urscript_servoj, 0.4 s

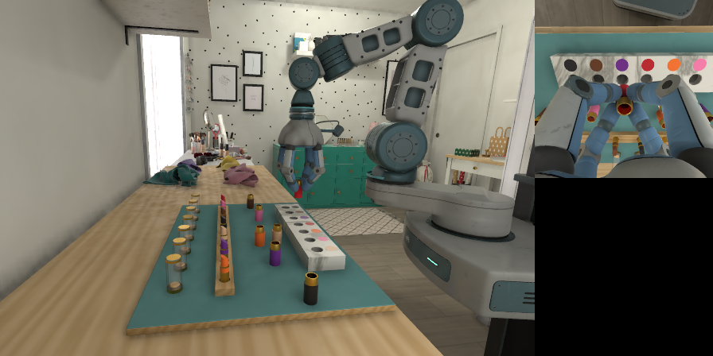R joints 32 -30 -18 136 0 62 -59, 421 -98 131, 0 0 -100, 55 84 0, 16, tips 0 -17 157, 18 0 156, 0 19 157, -18 0 156. Torso joints 483. Base. Camera 466 597 282, 5 -98 -20, -100 -5 2
servoj([0.5647, -0.5283, -0.3222, 2.3808, 0.0083, 1.0842, -1.0374])
rq_move(229)
set_thumb([0.000, -0.017, 0.157])
set_index([0.018, 0.000, 0.156])
set_middle([0.000, 0.019, 0.157])
set_ring([-0.018, 0.000, 0.156])
set_torso([0.483])
set_base([0.000, 0.000, 0.0000])

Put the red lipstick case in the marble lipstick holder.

servoj([0.4654, -0.5472, -0.3462, 2.4219, -0.0057, 1.0681, -0.9077])
rq_move(252)
set_thumb([0.000, -0.009, 0.153])
set_index([0.005, 0.000, 0.150])
set_middle([0.000, 0.005, 0.149])
set_ring([-0.005, 0.000, 0.150])
set_base([0.000, 0.000, 0.0001])
